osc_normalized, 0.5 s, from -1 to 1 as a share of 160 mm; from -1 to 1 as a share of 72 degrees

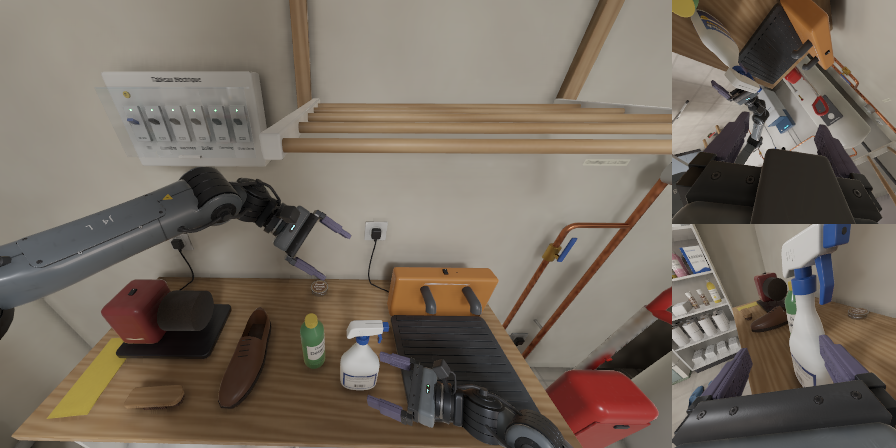R 529 -42 152, 25 95 -20, 97 -26 0, 94. L 635 89 426, 7 -79 -60, 65 -42 63, 94. Base. Head 10 32. Camera 248 15 751, 84 14 -53, 17 -99 0

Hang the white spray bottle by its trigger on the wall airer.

[0.337, -0.231, -0.345, 0.053, -0.003, 0.265, -1.00, -0.097, -0.112, 0.435, -0.389, -0.030, -0.025, -1.00, 0.000, 0.000, 0.000, 0.000, 0.000]
